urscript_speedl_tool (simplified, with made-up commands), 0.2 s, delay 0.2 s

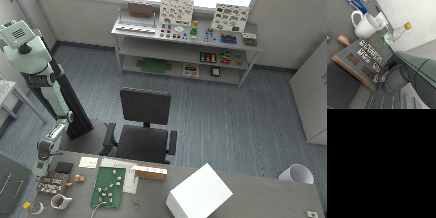R -749 1430 380, -29 96 6, -16 1 -99, 16, tips 19 32 149, 20 79 150, 8 54 76, -14 51 67. Base. Camera 1500, 4 84 55, 100 -5 0

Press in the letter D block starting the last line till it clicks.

speedl(in_tool([-0.008, -0.046, 0.013, 0.15, 0.54, -0.03]), a=5)
rq_move(224)
set_thumb([0.000, 0.000, 0.000])
set_index([0.000, 0.000, 0.000])
set_middle([0.000, 0.002, 0.025])
set_ring([0.005, -0.008, 0.025])
set_base([0.000, 0.000, 0.00])
